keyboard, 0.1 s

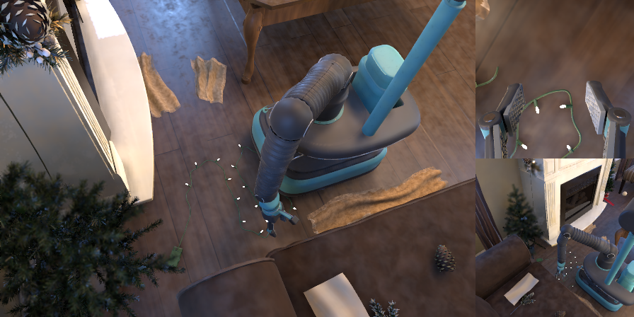R 221 1397 447, 29 93 -22, -57 -1 -82, 63. Camera 1532, 4 89 46, 100 -5 0

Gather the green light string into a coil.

> d14 f6 w9 i1 q2 j2
